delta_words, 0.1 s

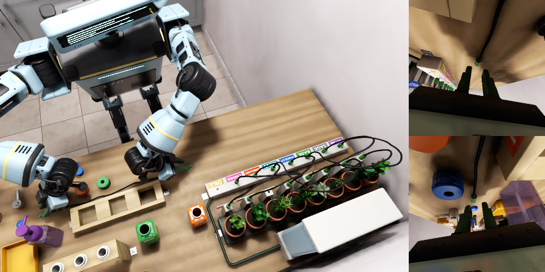R -534 927 206, -55 74 -38, 58 0 -82, 23. L -66 927 375, 63 74 23, -34 0 94, 23. Base. Camera 1833, 2 88 48, 100 -2 0

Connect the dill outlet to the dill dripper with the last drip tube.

R left 3 down 1 near 2 open 4 L right 6 down 6 away 3 B500500500
